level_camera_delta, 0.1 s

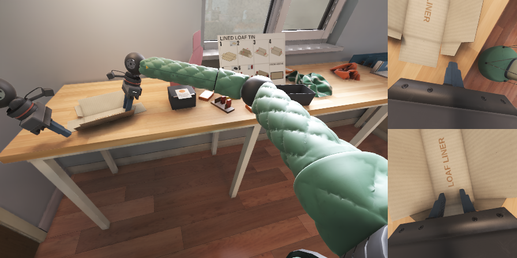R -315 396 624, -36 91 -22, -52 0 85, 35. L -472 385 433, 36 91 23, 52 1 -85, 0. Base. Camera 413, 0 64 77, 100 -1 0

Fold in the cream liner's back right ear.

R500508499500500500500 L517506504500500500501 B500500500
